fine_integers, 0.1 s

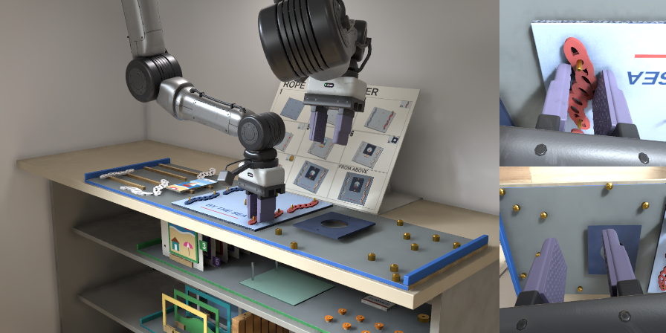R 106 -282 217, -26 -5 -97, -17 99 0, 36. L 126 -92 28, 0 1 -100, 16 99 1, 24. Base. Camera -747 -977 415, 67 71 -22, 72 -69 0
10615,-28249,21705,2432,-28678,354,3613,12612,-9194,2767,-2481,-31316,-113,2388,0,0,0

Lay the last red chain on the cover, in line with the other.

10627,-28240,21695,2432,-28678,355,3613,12600,-9203,2785,-2476,-31318,-130,3888,1,-9,2
